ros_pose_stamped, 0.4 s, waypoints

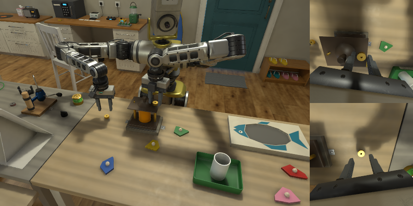R 343 -219 65, 0 1 -100, 23 -97 -1, 45. L 344 37 151, 0 0 -100, 19 98 -1, 35. Base. Camera 1050 196 659, -79 -18 -58, -23 97 1
right_pose: {position: {x: 0.3435, y: -0.2188, z: 0.0653}, orientation: {x: -0.993, y: -0.115, z: 0.001, w: 0.003}}
right_gripper: {position: 0.0448}
left_pose: {position: {x: 0.3443, y: 0.0369, z: 0.1510}, orientation: {x: -0.094, y: -0.996, z: 0.002, w: 0.002}}
left_gripper: {position: 0.0346}
base: {forward: 0.0000, left: 0.0000, turn_left: 0.000}

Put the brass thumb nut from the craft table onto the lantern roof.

right_pose: {position: {x: 0.3434, y: -0.2189, z: 0.0652}, orientation: {x: -0.993, y: -0.115, z: 0.001, w: 0.003}}
left_pose: {position: {x: 0.3443, y: 0.0368, z: 0.1517}, orientation: {x: 0.346, y: -0.938, z: 0.003, w: 0.001}}
base: {forward: 0.0000, left: -0.0001, turn_left: 0.000}
